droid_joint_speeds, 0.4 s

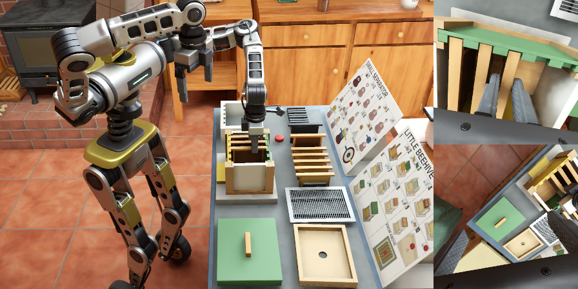R joints 150 18 -120 80 -35 98 -130, 393 -90 1307, 0 0 -100, 0 100 0, 110. L joints 102 32 -113 96 -81 73 91, 460 132 976, 0 0 -100, 50 -86 0, 18. Torso joints 462. Base. Camera 963 -895 1877, -42 67 -61, 86 51 -4

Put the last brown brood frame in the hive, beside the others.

[0.00, 0.00, 0.00, 0.00, 0.00, 0.00, 0.00, 0.00, 0.14, 0.09, 0.08, -0.03, 0.12, 0.18, -0.13, 0.84, 0.000, 0.000, 0.000, 0.000]
